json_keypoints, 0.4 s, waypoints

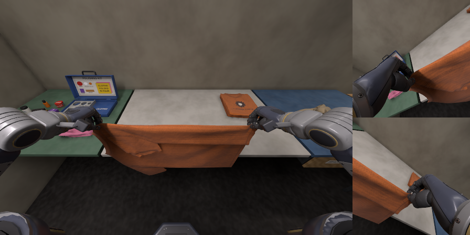R 442 -307 1108, 28 0 -96, 96 1 28, 0, tips 16 48 121, 22 59 126, 4 55 125, -13 50 122, -28 52 109. L 441 311 1108, 27 0 -96, -96 -1 -27, 1, tips 14 -44 122, 17 -60 125, 3 -59 126, -13 -54 122, -27 -54 109. Base. Head 0 42. Camera 116 0 1450, 74 0 -67, 0 -100 0
{"right": {"points": [408.7, -306.5, 1222.9, 432.3, -306.7, 1104.8, 451.5, -306.6, 1110.3], "thumb": [16.0, 48.0, 121.1], "index": [21.9, 59.3, 126.2], "middle": [3.5, 54.7, 124.6], "ring": [-12.5, 50.0, 121.8], "little": [-27.9, 52.4, 109.0]}, "left": {"points": [407.6, 311.1, 1223.2, 430.7, 311.0, 1105.0, 450.4, 311.1, 1110.6], "thumb": [14.5, -43.7, 122.1], "index": [17.2, -59.8, 125.3], "middle": [3.0, -58.7, 125.6], "ring": [-13.1, -53.6, 122.0], "little": [-27.2, -54.3, 109.0]}, "base": [0.0, 0.0, 0.000], "head": [-0.001, 0.734]}

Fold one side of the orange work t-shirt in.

{"right": {"points": [411.5, -306.7, 1217.7, 433.2, -306.7, 1099.3, 452.5, -306.6, 1104.5], "thumb": [20.6, 78.2, 102.1], "index": [19.6, 33.5, 114.0], "middle": [4.7, 44.4, 119.4], "ring": [-12.5, 49.9, 121.8], "little": [-27.9, 52.3, 109.0]}, "left": {"points": [410.8, 311.1, 1218.0, 432.2, 311.2, 1099.5, 451.5, 311.3, 1104.7], "thumb": [20.5, -77.7, 101.1], "index": [20.0, -35.8, 114.2], "middle": [4.2, -45.8, 119.2], "ring": [-12.9, -52.4, 121.5], "little": [-27.1, -54.3, 109.0]}}
